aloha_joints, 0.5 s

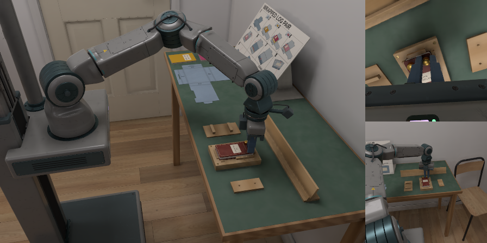R joints -19 72 -76 86 -109 -78 -46, 608 -211 52, 1 0 -100, -30 -96 0, 13. Torso joints 474. Base. Camera 252 -886 715, 16 78 -61, 98 -20 0
[-0.324, 1.249, -1.325, 1.498, -1.905, -1.354, -0.799, 0.12, 0.474, 0.000, 0.000, 0.000]

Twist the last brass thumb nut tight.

[-0.341, 1.325, -1.414, 1.499, -1.825, -1.436, 0.289, 0.00, 0.474, 0.000, 0.000, 0.000]
